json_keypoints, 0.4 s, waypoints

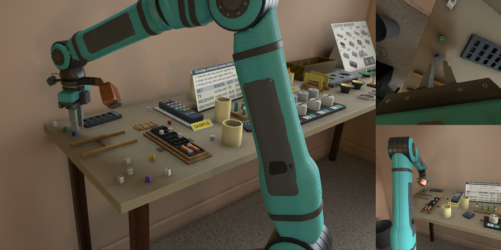R 602 473 39, 0 0 -100, 86 -50 0, 23. Camera -440 479 470, 86 -31 -39, -33 -94 3
{"arm": {"points": [601.9, 472.8, 159.0, 583.7, 483.6, 38.9, 620.9, 461.9, 39.0]}}

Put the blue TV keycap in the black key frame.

{"arm": {"points": [607.6, 483.8, 150.9, 590.0, 495.8, 30.9, 625.6, 471.5, 31.0]}}
